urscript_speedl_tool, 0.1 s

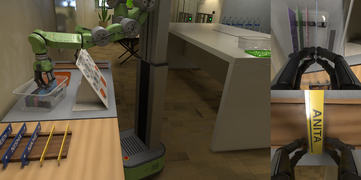R -461 508 1766, -1 100 0, -98 -1 -18, 51, tips 18 -33 146, 18 33 147, -18 33 146, -18 -33 146. L -474 450 1020, 0 100 -1, 100 0 -8, 0, tips 19 8 147, 18 -8 146, -18 -7 147, -18 8 147. Base. Camera 1410, 1 41 91, 100 -3 0

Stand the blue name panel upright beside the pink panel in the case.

speedl(in_tool([0.000, 0.000, 0.000, 0.00, 0.00, 0.00]), a=5) # right
rq_move(153) # right
set_thumb([0.000, 0.000, 0.000]) # right
set_index([0.000, 0.000, 0.000]) # right
set_middle([0.000, 0.000, 0.000]) # right
set_ring([0.000, 0.000, 0.000]) # right
speedl(in_tool([0.001, -0.008, 0.015, 0.01, 0.03, 0.05]), a=5) # left
rq_move(255) # left
set_thumb([0.000, 0.000, 0.000]) # left
set_index([0.000, 0.000, 0.000]) # left
set_middle([0.000, 0.000, 0.000]) # left
set_ring([0.000, 0.000, 0.000]) # left
set_base([0.000, 0.000, 0.00])
